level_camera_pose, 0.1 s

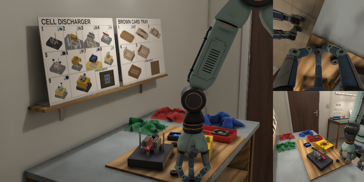R 167 469 969, 1 100 -1, -81 1 58, 20, tips 0 -18 146, 16 9 145, -16 9 146. Base. Camera 495, 0 20 98, 100 1 0
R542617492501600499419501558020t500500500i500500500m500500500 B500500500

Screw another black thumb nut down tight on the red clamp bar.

R542616492501600499419501558006t500511495i486492492m515491492
